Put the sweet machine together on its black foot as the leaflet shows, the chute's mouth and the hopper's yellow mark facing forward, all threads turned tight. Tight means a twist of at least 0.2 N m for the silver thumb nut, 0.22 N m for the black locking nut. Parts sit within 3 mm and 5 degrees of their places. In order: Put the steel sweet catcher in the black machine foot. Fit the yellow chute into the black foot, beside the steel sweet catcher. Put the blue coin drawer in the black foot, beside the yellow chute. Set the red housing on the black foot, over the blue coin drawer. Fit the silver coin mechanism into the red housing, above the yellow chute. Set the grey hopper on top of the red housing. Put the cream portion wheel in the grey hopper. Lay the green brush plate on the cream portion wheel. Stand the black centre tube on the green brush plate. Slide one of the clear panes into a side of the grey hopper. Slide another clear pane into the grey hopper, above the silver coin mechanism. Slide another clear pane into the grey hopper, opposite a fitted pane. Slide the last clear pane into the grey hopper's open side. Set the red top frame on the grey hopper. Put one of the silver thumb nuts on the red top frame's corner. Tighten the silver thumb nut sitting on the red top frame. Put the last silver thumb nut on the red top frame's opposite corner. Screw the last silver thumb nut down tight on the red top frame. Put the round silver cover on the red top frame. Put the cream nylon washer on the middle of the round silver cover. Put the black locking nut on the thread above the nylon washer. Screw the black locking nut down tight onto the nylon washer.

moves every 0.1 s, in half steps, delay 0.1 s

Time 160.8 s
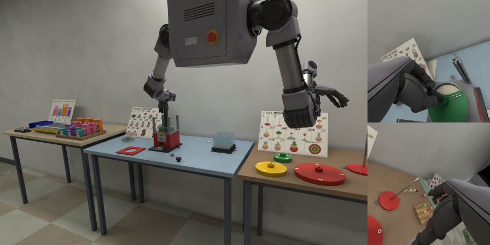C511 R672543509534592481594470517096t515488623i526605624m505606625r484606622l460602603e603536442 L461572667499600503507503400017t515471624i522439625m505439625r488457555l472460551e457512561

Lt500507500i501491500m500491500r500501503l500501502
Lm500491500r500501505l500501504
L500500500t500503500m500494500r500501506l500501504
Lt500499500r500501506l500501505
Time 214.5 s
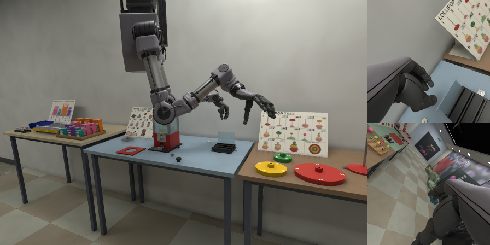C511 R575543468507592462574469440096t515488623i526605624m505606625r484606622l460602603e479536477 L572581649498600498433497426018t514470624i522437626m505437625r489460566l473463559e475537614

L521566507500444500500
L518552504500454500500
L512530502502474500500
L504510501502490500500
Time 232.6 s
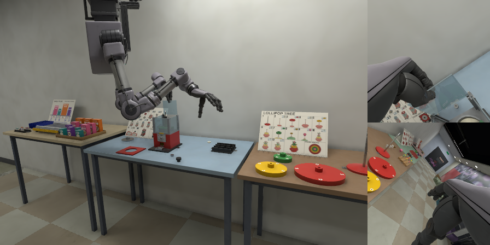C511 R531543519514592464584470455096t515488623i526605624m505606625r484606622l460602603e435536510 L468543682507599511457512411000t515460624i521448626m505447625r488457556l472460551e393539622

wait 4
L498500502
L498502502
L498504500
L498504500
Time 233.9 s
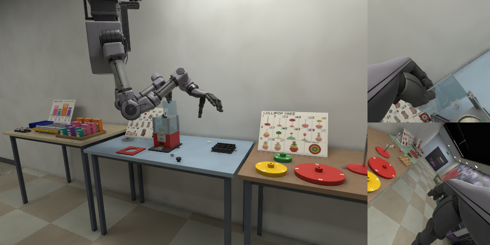C511 R531543519514592464584470455096t515488623i526605624m505606625r484606622l460602603e435536510 L468544683507599511457512411000t515460624i521448626m505447625r488457556l472460551e391539623

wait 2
L500502500
L500504500
L500508500
L502508500
L502508498502500502500
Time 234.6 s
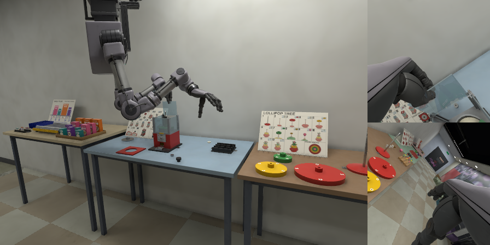C511 R531543519514592464584470455096t515488623i526605624m505606625r484606622l460602603e435536510 L468545683506599511457513411000t515460624i521448626m505447625r488457556l472460551e391539623

L504508499501500504500
L504506499
hold
hold
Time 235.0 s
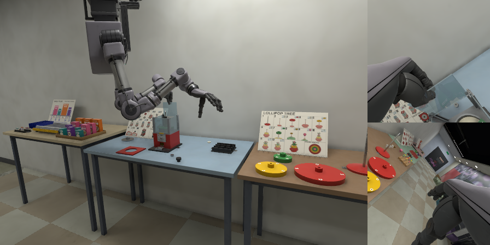C511 R531543519514592464584470455096t515488623i526605624m505606625r484606622l460602603e435536510 L469546682505599511457512411000t515460624i521448626m505447625r488457556l472460551e391539622

L500524500
L500548500
L498564500
L500568500
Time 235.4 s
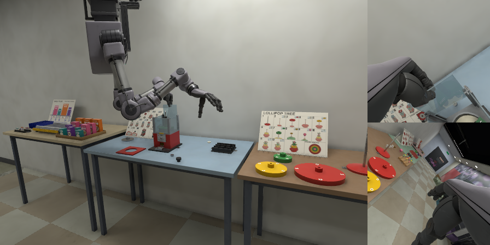C511 R531543519514592464584470455096t515488623i526605624m505606625r484606622l460602603e435536510 L468557682504599511457512411000t515460624i521448626m505447625r488457556l472460551e387539622

L500570500
L500568498
L500560498
L500548500500498500500
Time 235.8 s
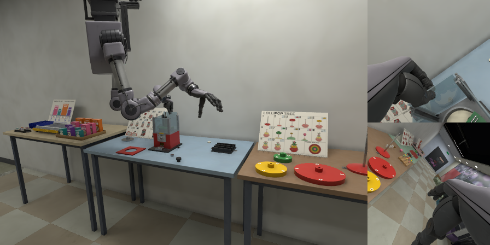C511 R531543519514592464584470455096t515488623i526605624m505606625r484606622l460602603e435536510 L469570682504599511457512411000t515460624i521448626m505447625r488457556l472460551e382538622

L500528500
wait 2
L498502500t503484494i499511496m500506497
Lt501495498i500504499m500502499
Lt500501500i500499500m500499500
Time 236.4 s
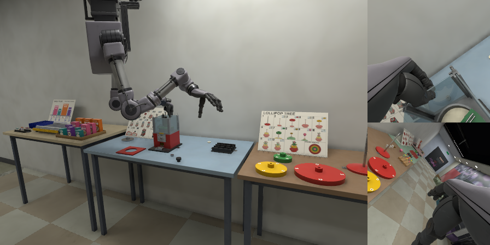C511 R531543519514592464584470455096t515488623i526605624m505606625r484606622l460602603e435536510 L469573682504599511458512410000t515460624i521448626m505447625r488457556l472460551e382538622

hold
Lt500501500m500499500
Li500499500m500499500
L500500500t500503500i500497500m500497500
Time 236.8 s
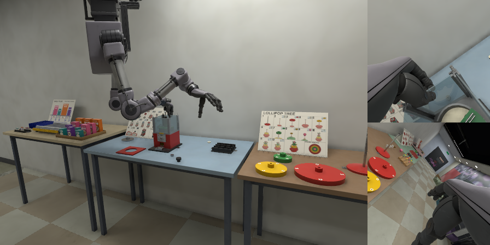C511 R531543519514592464584470455096t515488623i526605624m505606625r484606622l460602603e435536510 L468573682504599511458512410002t515463624i521446626m505445625r488457556l472460551e382538622

Lt500507500i501490500m500494500r500501503l500501502
Lt500506500i501491500r500501505l501502505
Lt500503500i500495499r500501505l501502506
L500496500r500501506l500501505
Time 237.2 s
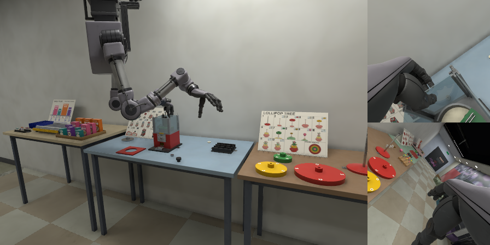C511 R531543519514592464584470455096t515488623i526605624m505606625r484606622l460602603e435536510 L468573682504599511458512410015t515468624i522437626m505440625r488458560l473462555e382538622

L496474501t500499500r500501505l500500504
L487452506i500501500r500501504
L472454514
L461470519
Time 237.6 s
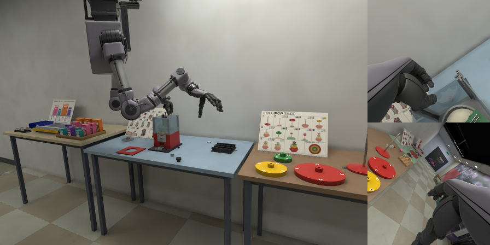C511 R531543519514592464584470455096t515488623i526605624m505606625r484606622l460602603e435536510 L464565684504599511458512410013t515468624i522439625m505439625r489460565l473462559e380538624

L470486514r500500501
hold
hold
hold
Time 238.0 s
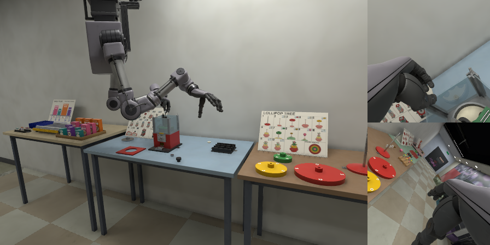C511 R531543519514592464584470455096t515488623i526605624m505606625r484606622l460602603e435536510 L462564685504599511458512410013t515468624i522439625m505439625r489460566l473462559e376538627

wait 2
Lt500505502i501493502m500503498
Lt500518503i502479503m500513485
Lt500532502i503468502m500518467
Lt500535498i503467498m500512459
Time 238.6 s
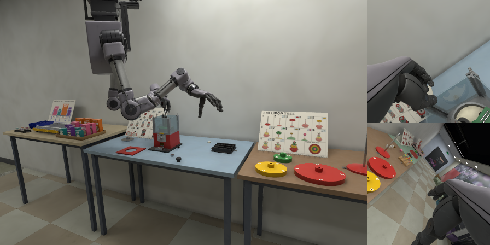C511 R531543519514592464584470455096t515488623i526605624m505606625r484606622l460602603e435536510 L462564685504599511458512410026t515478627i523425628m505449616r489460566l473462559e376538627

Lt500528496i502476496m500503468
Lm500499482
hold
Lm500500497
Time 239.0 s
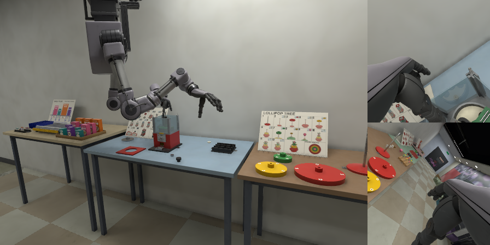C511 R531543519514592464584470455096t515488623i526605624m505606625r484606622l460602603e435536510 L462564685504599511458512410070t515511623i526395625m505456576r489460566l473462559e376538627

R500498500
R500490500e500490500 L500490500e500490502
R500476500e500474500 L500474500e500474502
R500460500e500460500 L500458502e500460500
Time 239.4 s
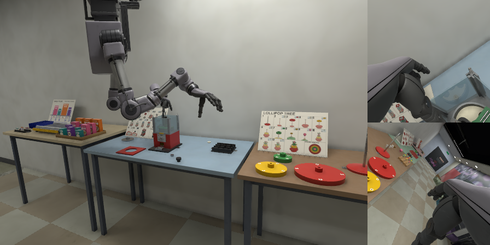C511 R531542519514592464584470455096t515488623i526605624m505606625r484606622l460602603e435534510 L462562685504599511458512410071t515512623i526395625m505456575r489460566l473462559e376536627

R500450500e504456499 L500450500e502458500
R500448500e504456499 L500450500e504458501
R500450500e504458501 L502452500e502458500
R500458500e500458500 L500458500e500458500
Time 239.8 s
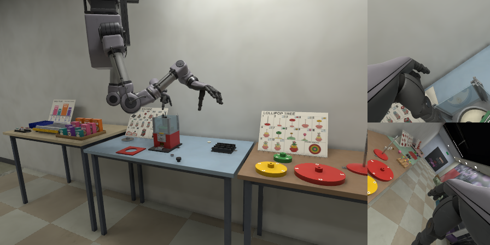C511 R531530519514592464584469455096t515488623i526605624m505606625r484606622l460602603e436524510 L462550685504599511458512410071t515512623i526395625m505456575r489460566l473462559e377527627

R500462500e500460500 L500460500e500458500
R500468500e496460501 L498468500e496458499
R500480500e494468501 L500480500e496466499
hold
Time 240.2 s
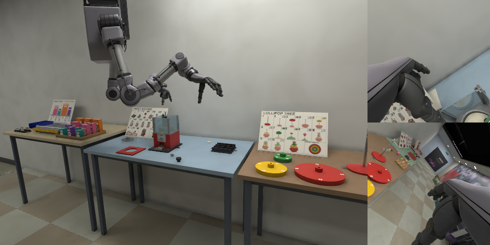C511 R531523519514592464584470455096t515488623i526605624m505606625r484606622l460602603e436516510 L462544685504599511458512410071t515512623i526395625m505456575r489460566l473462559e376518627

hold
hold
hold
L496502499t500497501
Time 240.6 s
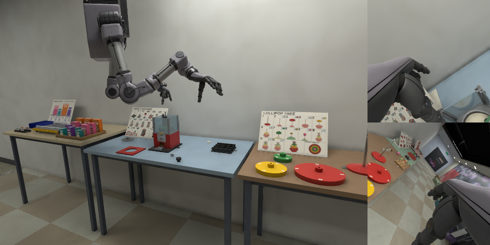C511 R531523519514592464584470455096t515488623i526605624m505606625r484606622l460602603e435516510 L462544685504599511458512410071t515512623i526395625m505456575r489460566l473462559e376518627

L480520501498498500500t500492501i500504501
L457542504t500489501i499507501
L435564505496498501500t500488501i499510501
L421578506496496501500t500489496i499510500
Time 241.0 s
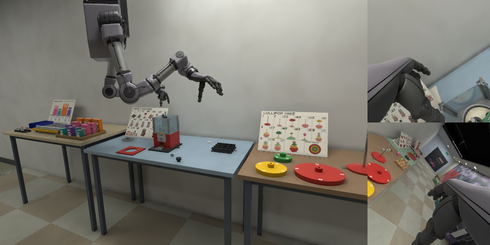C511 R531523519514592464584470455096t515488623i526605624m505606625r484606622l460602603e435516510 L451554686503600509459509409054t515499625i525404626m505456575r489460566l473462559e366516629

L414584507496496501500t500489491i499510498
R500500500 L413588504494496501500t500489486i499510492
L413590502494494503500t500490487i499510488
L416592497494494503500t500496493i499509486
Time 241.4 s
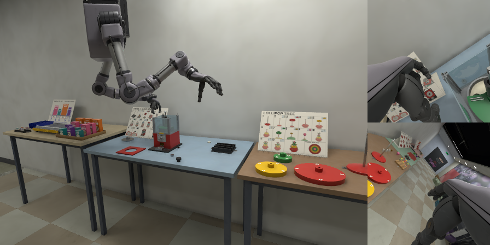C511 R531523519514592464584470454096t515488623i526605624m505606625r484606622l460602603e435516510 L433573687501600505463505407032t515485610i524419616m505456575r489460566l473462559e349509634

L420592483494496501500t500497497i500504494
L421592469494496501500i500503496
L429590454494494501500t500497499i500502501m500500499r500500499
L437590445496494501500t500500499i500502498r500501500
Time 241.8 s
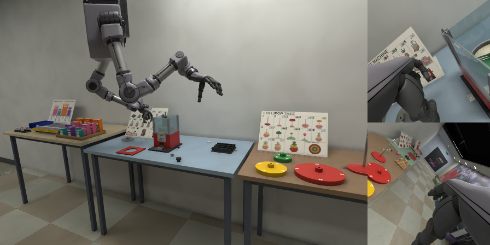C511 R531523519514592464584470455096t515488623i526605624m505606625r484606622l460602603e435516510 L417592679500600501466501406028t515483608i524423611m505456574r489460566l473462559e342505630

L440590437494496501500
L442590436494496501500t500501500
L446584438494496501500m500500501
L449578441494496501500r500499500
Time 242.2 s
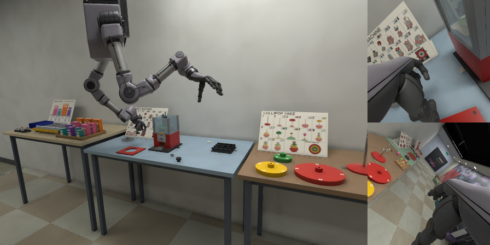C511 R531523519514592464584469455096t515488623i526605624m505606625r484606622l460602603e435516510 L405611666499600497469497405028t515483608i524424609m505456574r489461566l473462559e344505623

L460560454
L468546465496498499500
L484524482496498499500
hold
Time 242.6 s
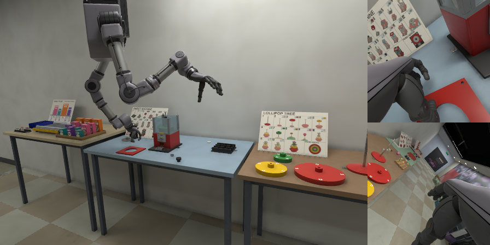C511 R531523519514592464584470455096t515488623i526605624m505606625r484606622l460602603e435516510 L399619660499600495470495405028t515483608i524424609m505456575r489460566l473462559e346506622

hold
hold
hold
L500518502
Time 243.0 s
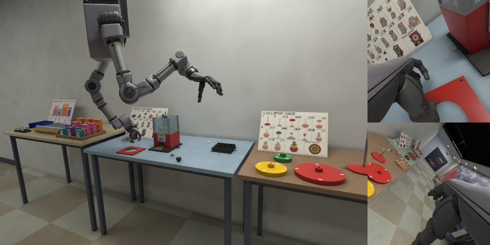C511 R531523519514592464584470455096t515488623i526605624m505606625r484606622l460602603e435516510 L400619660499600495470495405028t515483608i524424609m505456575r489460566l473462559e346506622

L500536502
L500544502
L500544502
L500544502500498500500
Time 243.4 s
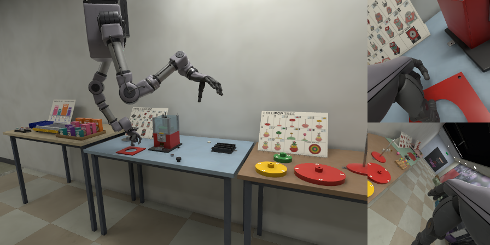C511 R531523519514592464584469455096t515488623i526605624m505606625r484606622l460602603e435516510 L399628660499600495470495405028t515483608i524424609m505456575r489460566l473462559e352510626

L500536502
L498522500
hold
hold
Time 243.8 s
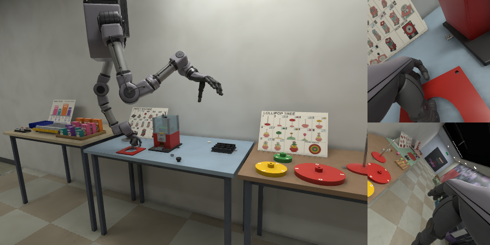C511 R531523519514592464584470455096t515488623i526605624m505606625r484606622l460602603e435516510 L400632660499600495471495404028t515483608i524424609m505456575r489460566l473462559e357513628

Li500499501
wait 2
Lt500495500i500503501
Lt500493500i499504501
hold
Li499505500
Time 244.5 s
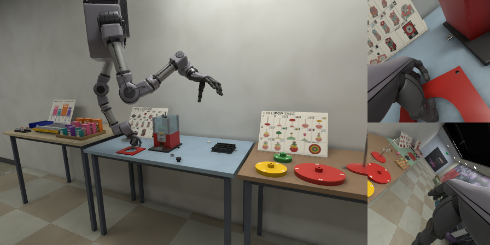C511 R531523519514592464584470455096t515488623i526605624m505606625r484606622l460602603e435516510 L399632660499600495471495404020t515478608i523428609m505456575r489460566l473462559e357513628

Lt500503500i499504500
Li499504500
Lt501499499m500500499
Lt501490498i499508497m500500497r500500498l500500498
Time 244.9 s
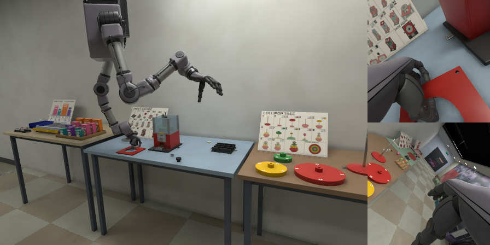C511 R531523519514592464584470455096t515488623i526605624m505606625r484606622l460602603e435516510 L399632660499600495471495404021t515480608i523432609m505456575r489460566l473462559e357513628

Lt502482495i499514493r500500497
L500502500t502482494i499515492m500500497l500500497
Lt502482494i499517492m500500497r500500497
Lm500500497r500500497l500500498
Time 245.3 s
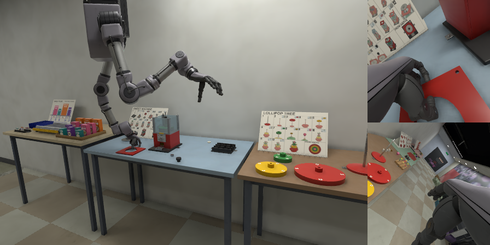C511 R531523519514592464584470455096t515488623i526605624m505606625r484606622l460602603e435516510 L399633660499600495471495404017t515476608i523432609m505456571r489460563l473462556e357513628

Lt502482494m500500497l500500498
Lm500500497r500500497l500500498
hold
Lm500500497r500499497l500499498
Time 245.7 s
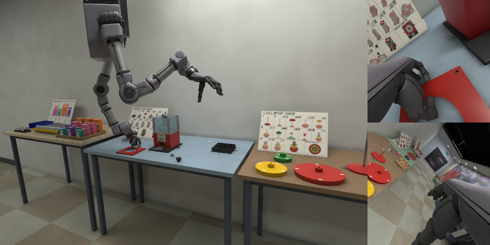C511 R531523519514592464584470455096t515488623i526605624m505606625r484606622l460602603e435516510 L399632660499600495471495404017t515476608i523432609m505456567r489460559l473462554e357513628

hold
L500500500m500500497r500499498l500499498
L500494500
L500488500
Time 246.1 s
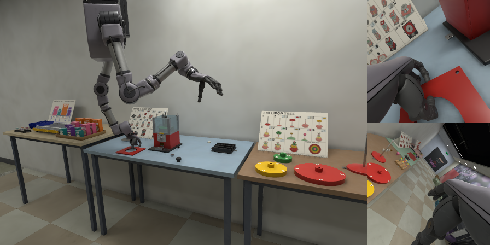C511 R531523519514592464584470455096t515488623i526605624m505606625r484606622l460602603e435516510 L399632660499600495471495404017t515476608i523432609m505456564r488458557l472461552e356512628

L500482500t502482493m500499499r500499499l500499499
L500480500
L500480500
L500480500
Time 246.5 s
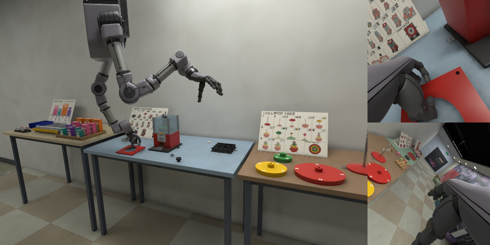C511 R531523519514592464584470455096t515488623i526605624m505606625r484606622l460602603e435516510 L399628660499600495471495404017t514476609i523433609m505455563r488457556l472460551e353511626

L500480500
L501466504
L504444513
L508422519
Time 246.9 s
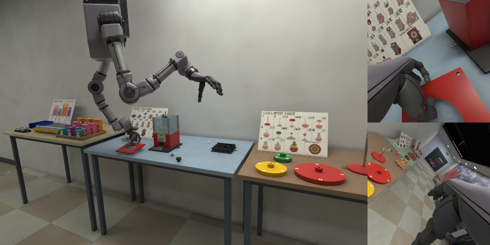C511 R531523519514592464584470455096t515488623i526605624m505606625r484606622l460602603e435516510 L400620661499600495471495404017t514477610i523433609m505455563r488457556l472460551e347507623

L511406526t504481491
L512398528
L512398528500500502500
L514400528
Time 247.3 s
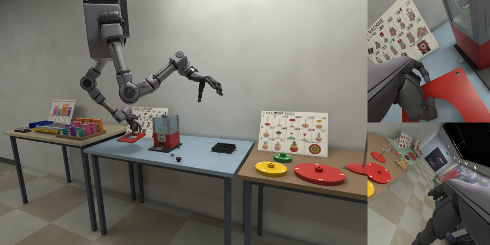C511 R531523519514592464584470455096t515488623i526605624m505606625r484606622l460602603e435516510 L402600667499600494471494404017t514477610i523433609m505455563r488457556l472460551e337500621

L514396528
L512398528
L512398528498502502500
L514398528
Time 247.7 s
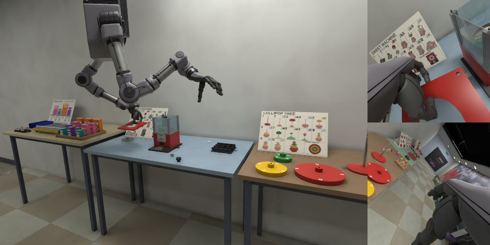C511 R531523519514592464584470455096t515488623i526605624m505606625r484606622l460602603e435516510 L405578673498600494471493405017t514477610i523433609m505455563r488457556l472460551e329494625

L512400528
L518402531
L529406538498500500500
L548426545
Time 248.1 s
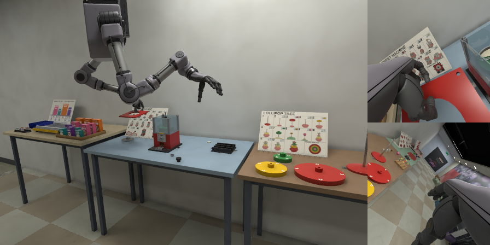C511 R531523519514592464584470455096t515488623i526605624m505606625r484606622l460602603e435516510 L409557679498600493471493405017t514477610i523433609m505455563r488457556l472460551e324489639

L570454554496500501500
L588478552496500503500
L597490547496500503500t505480490i499516493
L601498532496500501500
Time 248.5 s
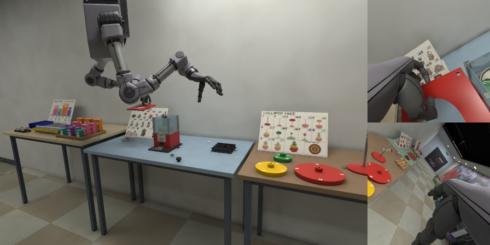C511 R531523519514592464584469455096t515488623i526605624m505606625r484606622l460602603e435516510 L426551689497599490471490405017t514477610i523433609m505455563r488457556l472460551e338497657

L606500522496500501500
L604504504496500501500
L604508490496500501500
L600514473496500501500
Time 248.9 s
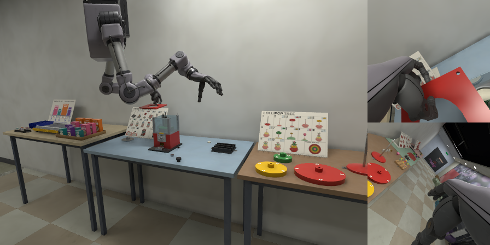C511 R531523519514592464584469455096t515488623i526605624m505606625r484606622l460602603e435516511 L448552691496599487471486405017t515476610i523433609m505455563r488457556l472460551e364513650

L594520458496500501500
L581522454
L562520462498502502500
L540514475
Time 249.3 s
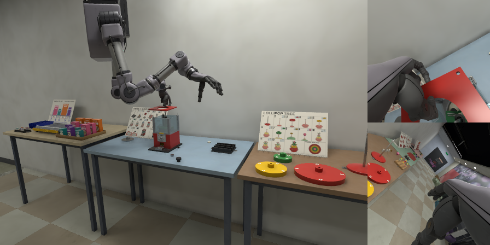C511 R531523519514592464584469455096t515488623i526605624m505606625r484606622l460602603e435516510 L466557681495599484470483406017t516476610i523433609m505455563r488457556l472460551e386519635

L518506488
hold
hold
hold
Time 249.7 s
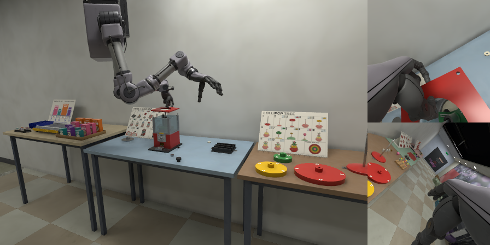C511 R531523519514592464584470455096t515488623i526605624m505606625r484606622l460602603e435516510 L467557681495599484470484406017t516476610i523433609m505455563r488457556l472460551e388519633

hold
L499508504494500497500
L499516506490500497500
L497522504
L500524500496500499500
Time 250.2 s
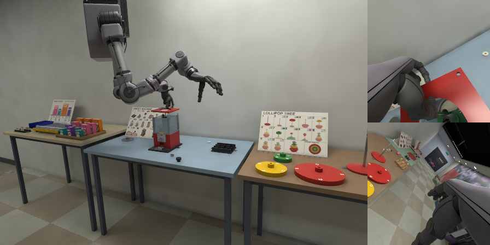C511 R531523519514592464584470455096t515488623i526605624m505606625r484606622l460602603e435516510 L467560681496598481470480407017t516476610i523433609m505455563r488457556l472460551e386519635

L500524500
L500522502
L500514500
hold
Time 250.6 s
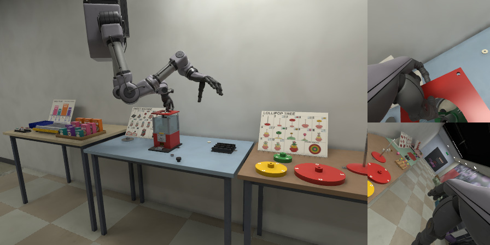C511 R531523519514592464584470455096t515488623i526605624m505606625r484606622l460602603e435516510 L467565681497598480469480407017t516476610i523433609m505455563r488457556l472460551e386519635

hold
hold
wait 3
L500500500498500498500
L500506502496500497500
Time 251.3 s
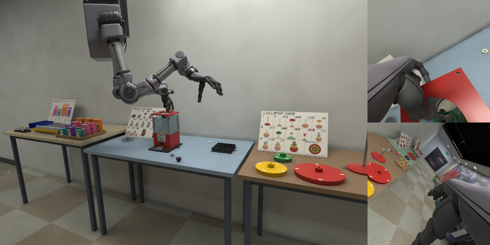C511 R531523519514592464584470455096t515488623i526605624m505606625r484606622l460602603e435516510 L467565681497598480469480407017t516476610i523433609m505455563r488457556l472460551e386519635

L500510502496500497500
L500510502
L500510500
L500510500
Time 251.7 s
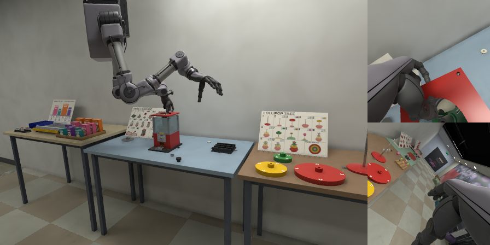C511 R531523519514592464584470455096t515488623i526605624m505606625r484606622l460602603e435516510 L467568681498598478469479407017t516476610i523433609m505455563r488457556l472460551e385519636

L500510500
L500508500t503480489i499516493
L500508500
L502510500
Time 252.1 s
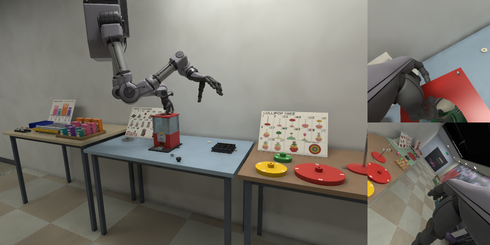C511 R531523519514592464584470455096t515488623i526605624m505606625r484606622l460602603e435516510 L467570681499598478469479407017t515476610i523432610m505455563r488457556l472460551e385519636

L500508500
L500498500
hold
hold
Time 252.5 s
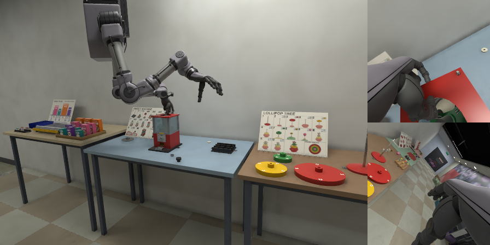C511 R531523519514592464584470455096t515488623i526605624m505606625r484606622l460602603e435516510 L467570681499598478469479407017t515476609i523432610m505455563r488457556l472460551e385519636

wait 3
Lt503481491
L500500500500500500500t501491496i499508497
Lt500501500i500501500
Li500499500
